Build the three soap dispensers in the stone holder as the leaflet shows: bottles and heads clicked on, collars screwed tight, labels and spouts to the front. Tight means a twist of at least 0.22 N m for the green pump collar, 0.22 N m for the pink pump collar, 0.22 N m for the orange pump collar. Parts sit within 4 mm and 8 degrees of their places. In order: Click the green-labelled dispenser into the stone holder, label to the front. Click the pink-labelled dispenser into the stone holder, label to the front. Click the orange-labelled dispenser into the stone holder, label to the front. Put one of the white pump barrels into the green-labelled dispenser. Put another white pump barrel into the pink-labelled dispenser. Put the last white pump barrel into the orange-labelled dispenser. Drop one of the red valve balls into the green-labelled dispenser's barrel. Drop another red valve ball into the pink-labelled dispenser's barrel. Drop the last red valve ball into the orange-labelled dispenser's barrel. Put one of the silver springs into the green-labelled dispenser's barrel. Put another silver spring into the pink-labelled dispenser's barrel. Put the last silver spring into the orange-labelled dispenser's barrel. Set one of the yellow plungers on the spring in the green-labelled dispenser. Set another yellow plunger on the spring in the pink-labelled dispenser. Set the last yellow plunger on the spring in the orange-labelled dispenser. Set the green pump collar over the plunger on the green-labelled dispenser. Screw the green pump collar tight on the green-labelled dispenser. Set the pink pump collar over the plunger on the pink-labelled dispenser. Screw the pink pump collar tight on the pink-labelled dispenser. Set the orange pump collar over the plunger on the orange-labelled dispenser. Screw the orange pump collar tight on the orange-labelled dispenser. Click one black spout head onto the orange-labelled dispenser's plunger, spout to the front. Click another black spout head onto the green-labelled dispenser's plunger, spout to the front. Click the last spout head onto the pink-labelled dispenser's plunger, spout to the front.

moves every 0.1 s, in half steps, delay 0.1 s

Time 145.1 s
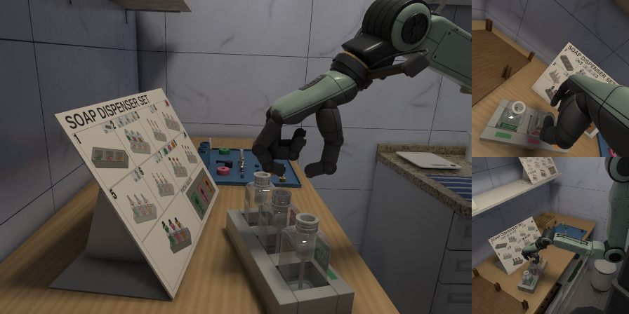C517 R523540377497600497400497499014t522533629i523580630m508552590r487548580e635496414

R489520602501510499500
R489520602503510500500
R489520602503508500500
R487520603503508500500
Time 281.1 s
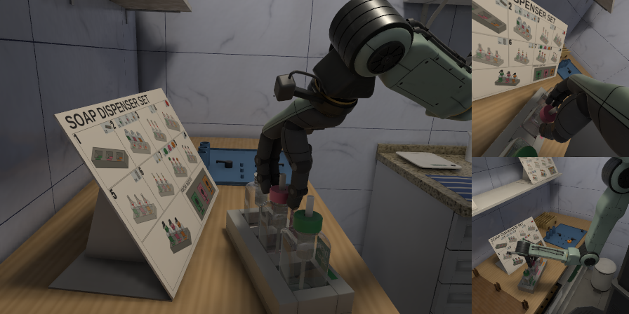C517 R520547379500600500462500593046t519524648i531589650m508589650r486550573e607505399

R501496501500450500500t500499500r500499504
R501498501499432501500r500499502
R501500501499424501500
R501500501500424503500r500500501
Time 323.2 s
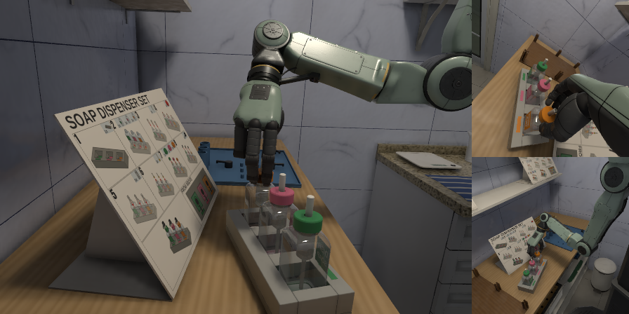C517 R514547401500600500478500402040t520526648i531585650m508585649r487548579e599504414

R500500500500500500500t500503500
Rt500503500
Rt500502500m500501500
R500502500500506500500t500507499i500497499m500498499r500501497
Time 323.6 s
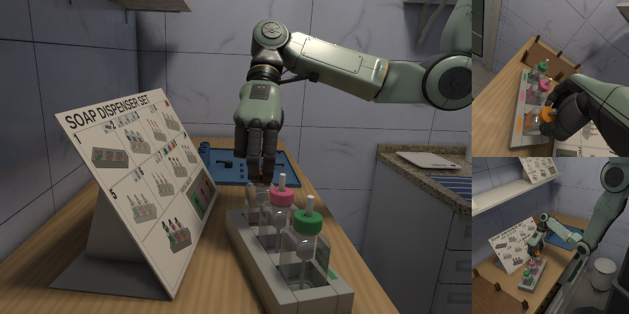C517 R514546401500600500478500402035t520527649i531581650m508582649r487548579e599504415

R500504500500518500500t501511498i499495499m500496499r500500496
R501504499500534500500
R500504497500548500500t501512498i499494499m500495499r500500497
R499504499500558500500r500500497
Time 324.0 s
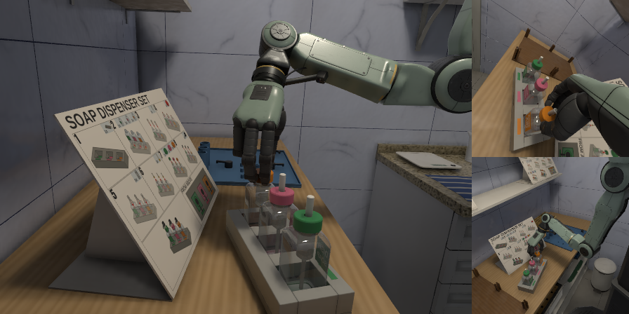C517 R514547401500600500461500408032t519529648i530580650m508581649r487548576e603505414

R500504500500562500500r500500497
R501504499500562500500r500501497
R501504499500560500500t502512498r500501497
R500504500500560500500
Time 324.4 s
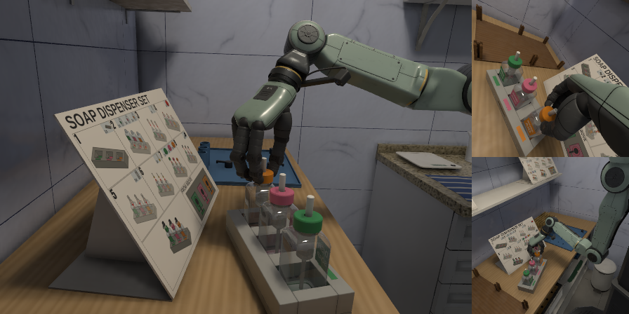C517 R514547401500600500424500435032t518529648i530580650m508581649r487549572e615507411

R500504500500562500500r500501497
R501504499501562501500
R501504499501560501500
R501504499500558500500t503512498i499494499r500502499
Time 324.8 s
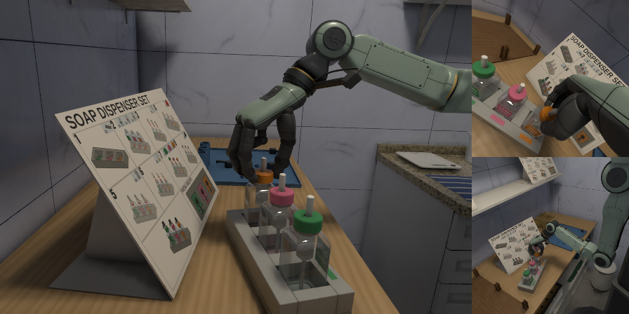C517 R514547401500600500403500475032t519529648i531580650m508581649r487550568e625507409

R501504499500556500500
R501504499501556499500
R501504499501558499500
R501506499501560499500t503509498
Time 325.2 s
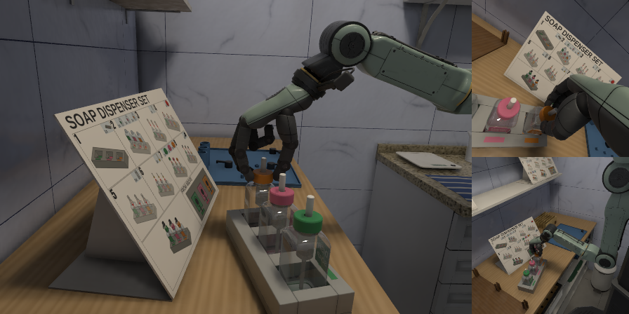C517 R514547401500600499402500518032t519530649i531580650m508581649r487552568e628507410

R501506499501560499500i499494498
R501504499501560499500t502508499m500496499
R501504499501562499500t502509498
R500504497501562499500t502511498i499493499m500495499
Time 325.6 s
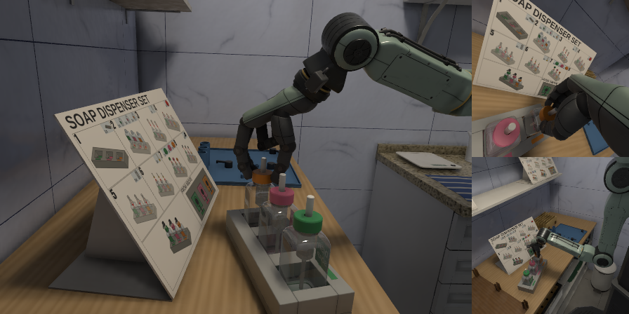C517 R514547401500600500419500559032t520530649i530580650m508581649r487552568e624507409

R500504497501562499500
R501504499501562499500m500494498
R501504499500560497500
R500504497500558497500t501508499i499494499m500495499
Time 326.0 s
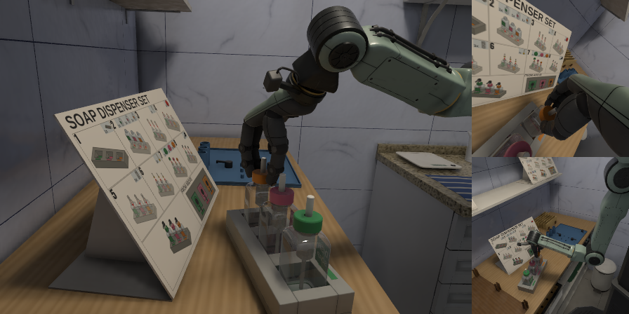C517 R514547401499600500454500589032t520530648i531581650m508581649r487552568e613506406

R500504497500550497500t500503500i500498500m500499500
R501504499500536500500t500499500i500501500m500501500
R501504499500518500500
R501504499500506497500t500499500i500501500m500501500
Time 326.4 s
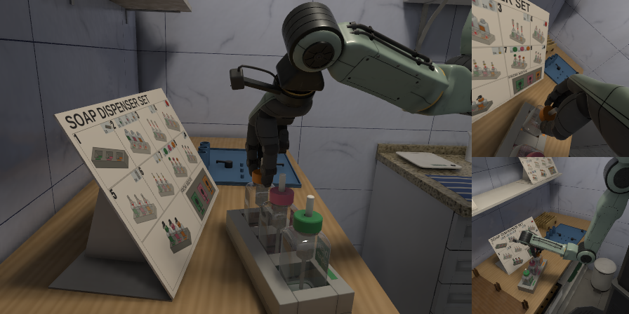C517 R514547401499600500484500599034t519529649i531582651m508583650r487552568e603505402

Rt500499500
Rt500497500i500503500m500502500
R500500500t500493500i499508499m500507500r500498503
Rt500495500i499508499r500499506
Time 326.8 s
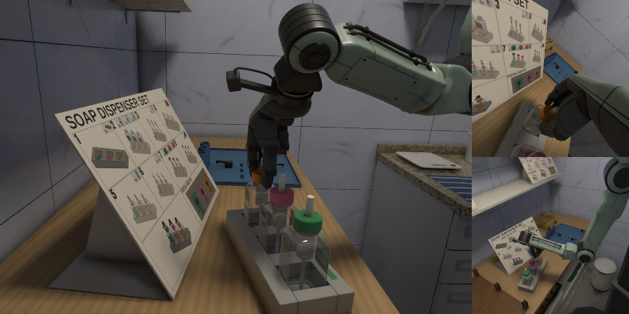C517 R514548401500600500485500599039t519527649i531585651m508585650r487552568e602505401

R500498500500496500500i500504500m500504500r500499506
R500498500500482500500r500499507
R500496500500464500500m500499500r500499505
R501496501500442500500i500499500r500498505
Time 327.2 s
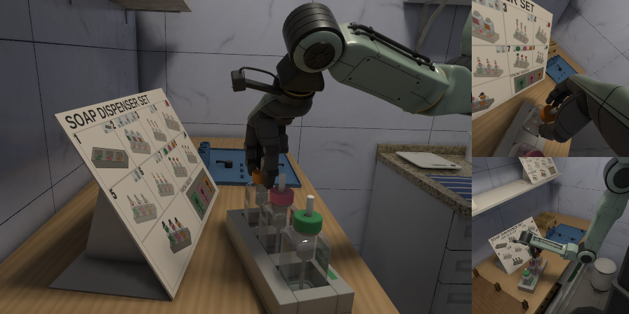C517 R514547401501600500476500597048t519523649i531591650m508590650r487550576e604505402

R501498501499426501500
R501500501499422501500
R500500500499424501500
R500500500500428503500
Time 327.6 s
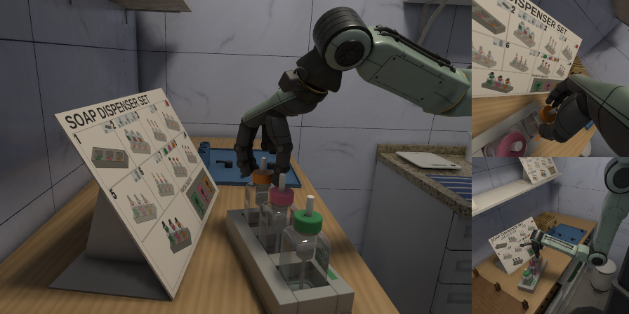C517 R514547401501600500429501571048t519523649i531590650m508589650r487548580e617507407

R500500500500432503500
R500500500499438501500
R500500500499442501500
R500500500499444501500
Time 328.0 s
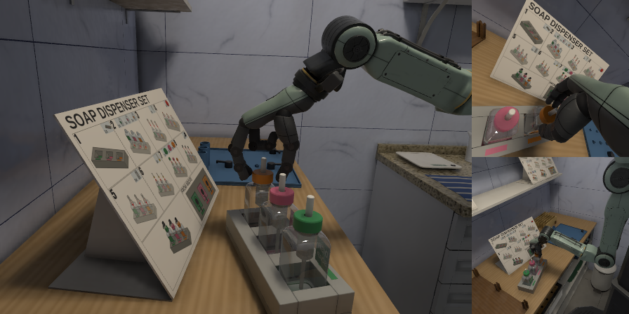C517 R514547401501600500404501528048t519523649i531590650m508589650r487548580e627507410

R500500500499444501500
R500500500499444501500
R500500500500446500500
R500500500500444500500
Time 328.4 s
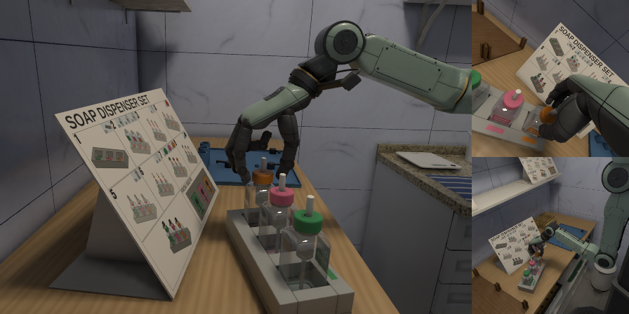C517 R514547401500600500401500486048t519523649i531590650m508589650r487548580e628507409

R499500501500440500500
R500500503500436500500
R500500500499432499500
R500500500499430499500
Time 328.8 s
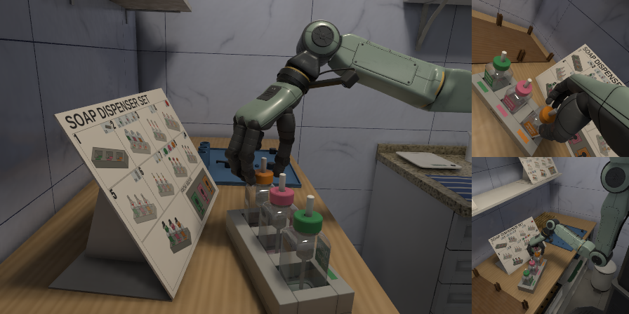C517 R514547401500600500418500443048t519523649i531590650m508589650r487548580e621507410

R499500501500424500500
R499500501500420500500
R500500500500420497500
R500500500500422497500t500501500i500498500m500498500
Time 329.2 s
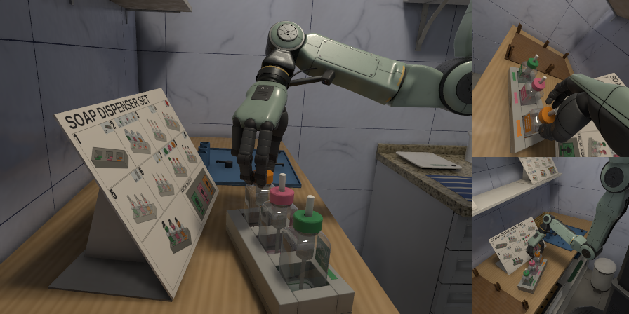C517 R514547401499600500463499407048t519523649i531590650m508589650r487548580e606506413

R500500500501434499500t500505500i500494500m500495500
R500500500501452499500t500508500i500491500m500492500
R501500499500474497500t500510500i500494500m500495500
Rt500499500i500494500m500495500
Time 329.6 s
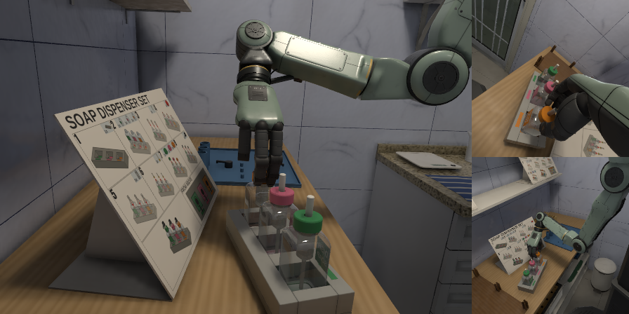C517 R514547401499600500506500400036t520527649i531583650m508583650r487548580e592502415

Rt500503499i500498499m500499499
R500500500t501512497i499494498m500495498r500501497
R500500500t502522495i499492498m500492497r500500496
R500502500500512500500t502524494i499490498m500491497
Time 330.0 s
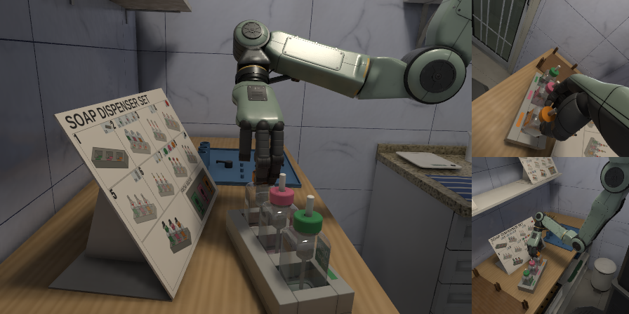C517 R514547401500600500507500400033t519528648i531580650m508581649r487549578e590501416

R500506500500526500500i499489497m499491497r500500497
R499506499500542500500t502523494m499490497r500500497
R499506499500554500500r500500497
R499506499501560501500m500491497r500501497
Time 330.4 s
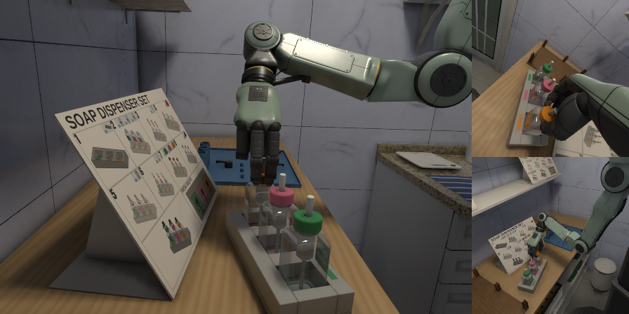C517 R514547401500600500484500401031t519529648i531579650m508580649r487548574e595503415

R500506500501562501500r500501497
R500506500500562500500
R500506500500562500500r500501497
R500506500500562500500
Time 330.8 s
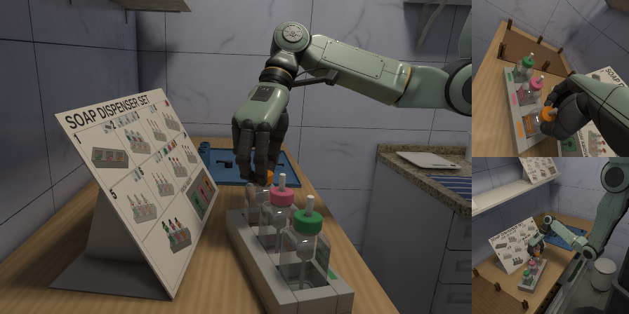C517 R514547401500600500442500418031t519529648i531579649m508580649r487549570e608506413

R500506500500562500500
R501506499500562500500t503523494r500502499
R500506500500562500500
R500506500500562500500
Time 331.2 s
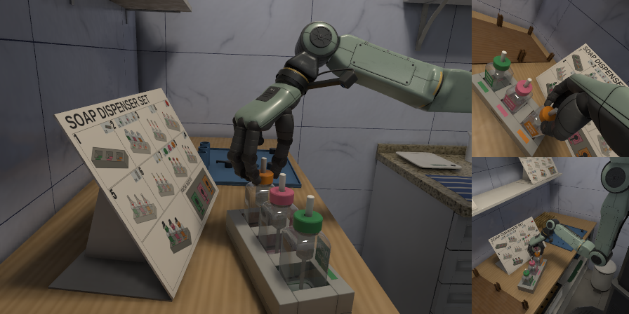C517 R514547401500600500412500453031t518529648i531579649m508580649r487551568e620507410

R501506499501560501500
R501506499503558500500
R500506500500556500500
R500508500500556500500
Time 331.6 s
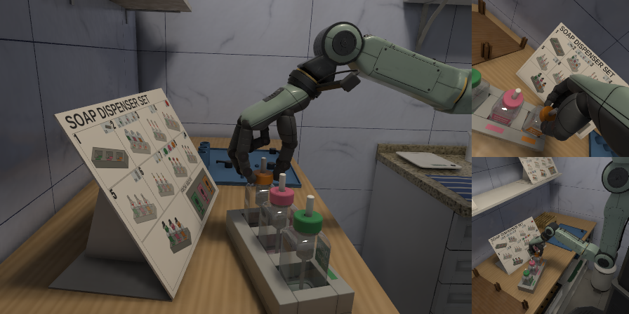C517 R514547401500600500400500495031t518530648i531579649m508580649r487552568e628507409

R501506499500558500500t505523494
R501506499501558499500
R501508499501560499500
R501508499501562499500
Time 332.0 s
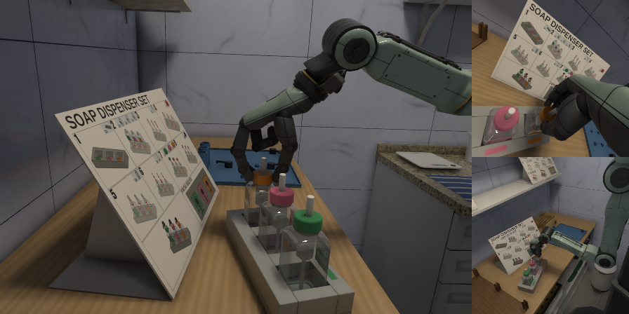C517 R514547401500600500407500537031t519530648i531579649m508580649r487552568e627507410

R503508500500562500500
R503508500499562499500
R503510500500562497500t509522494m499489496
R503510500500558497500t511521495i497489497m499488496
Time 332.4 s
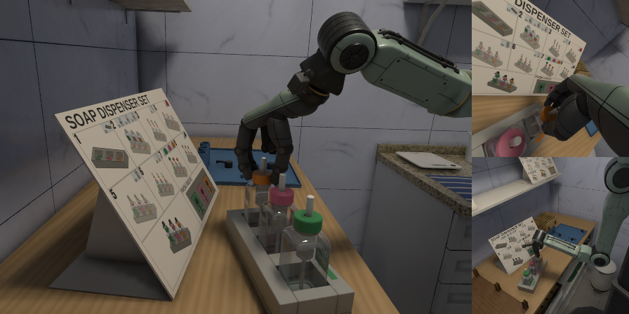C517 R514548401499600499433500574030t514531648i532579649m508581649r487552568e620507408

R503508500500546497500
R504508502500532497500t512521495
hold
Rt514522495
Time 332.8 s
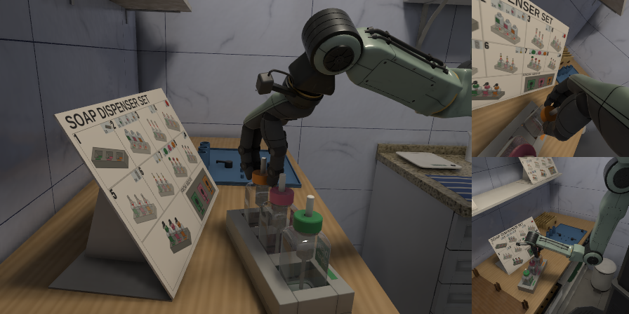C517 R514548401499600500456500590030t514531648i532579649m508582649r487552568e611506405

hold
R504506502501504499500
Rt515522494
hold
Rt508512498i498494499m500493498
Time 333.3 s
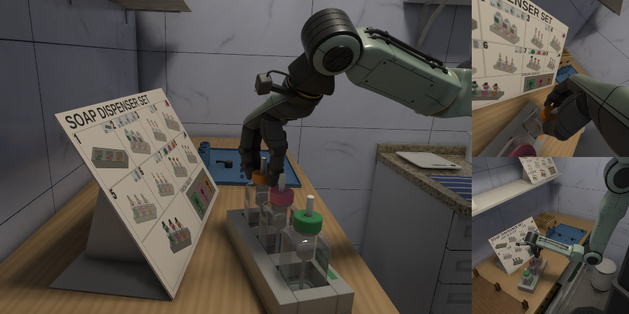C517 R514548401499600500456500590030t515531648i532579649m508582649r487552568e611506405

R506508500t493501500i500499500m500499500
Rt492499500i500501500m500501500
Ri500501500
R504508502t497499499i500501500m500501500
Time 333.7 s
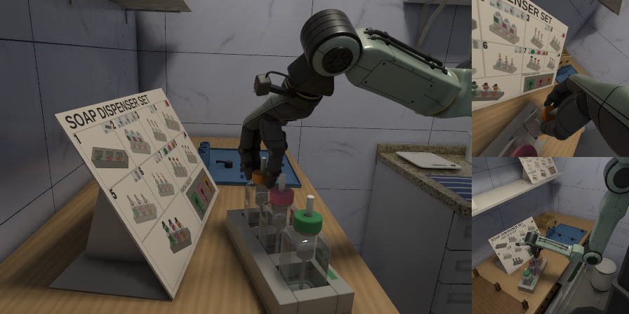C517 R514548401499600500457499590033t517529649i532580650m508583650r487552568e611506405

hold
Rt500496500i500504500m500504500
Rt502494500i499509500m500506500r500498505
Rt504495501i498509500r500499506
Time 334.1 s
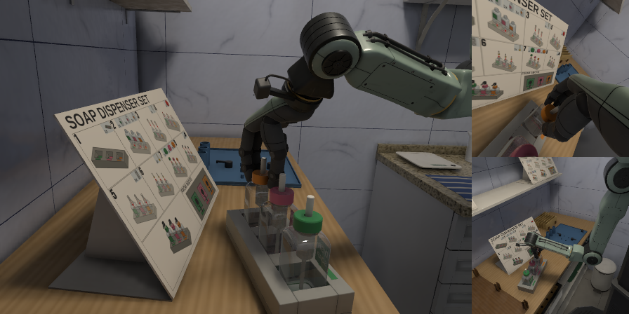C517 R514549401500600500457500590037t514528648i532583650m508585650r487552568e611506405

Ri499504500r500499506
R500494500t503499500r500499506
R500470500r500498505
R500442500t501504500i500499500m501498500r500498504
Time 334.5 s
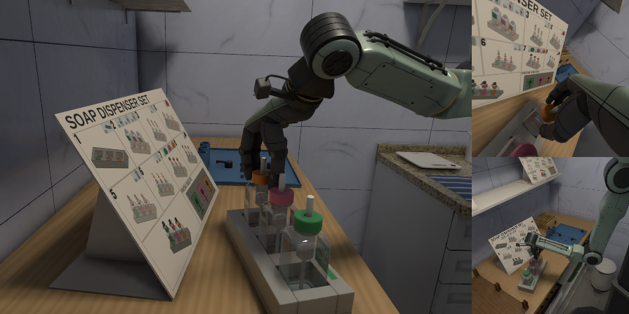C517 R514549401500600500457500590048t518523649i531590650m508590650r487550575e611506405

R500418503t501505500i500495500m501495500
R502414517
R508452553499502499500t500504500i500495500m500495500r500500501
R515494585499504499500t500501500i500499500m500499500
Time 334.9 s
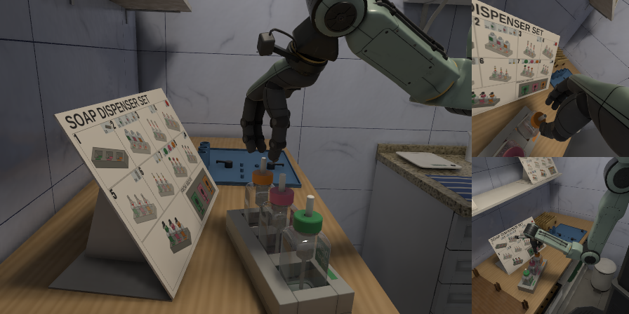C517 R515533402499600500457500590040t520527648i531586650m509586650r487548579e608506404

R518520601t500508499i500496500m499496499r500501498
R517528602501502501500t500501500i500498500m500499500r500501500
R517532602503504500500t500504499i500497499m500497499r500500499
R517534600t500497501i500501500m500501501r500499501
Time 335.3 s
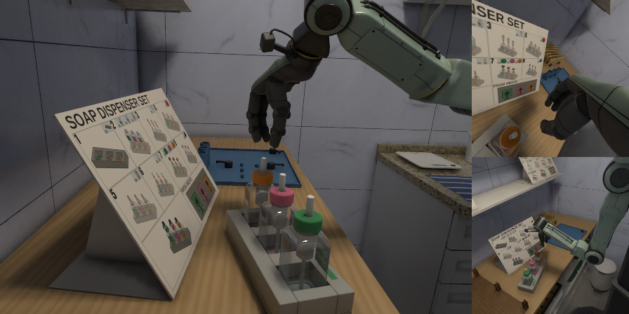C517 R518535422500600499459501591031t520532648i531582650m508582649r487549579e614507408

R517534600
R518534601501502501500i500501501r500500501
R517532602501504501500
R518532601
